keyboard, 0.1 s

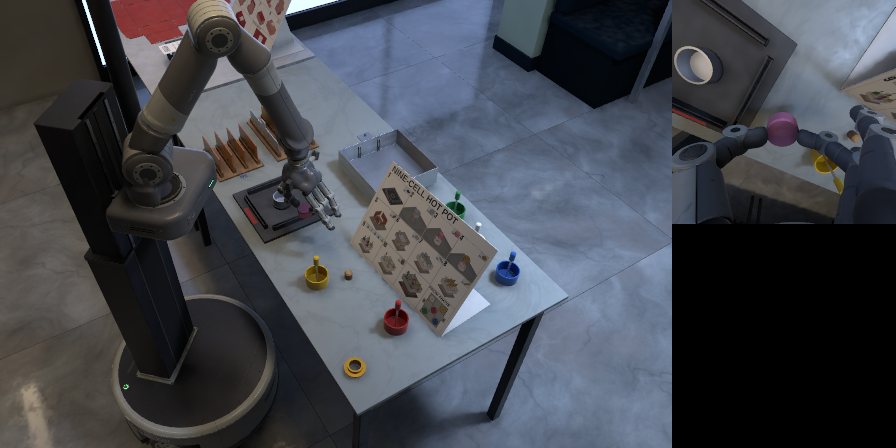R -96 1275 1274, 7 100 -3, 86 -7 -50, 34, tips 0 -32 158, 30 95 176, 0 26 161, -30 108 170. Base. Camera 2199, 0 73 69, 100 0 0

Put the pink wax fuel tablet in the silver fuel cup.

> a15 f3 w24 x15
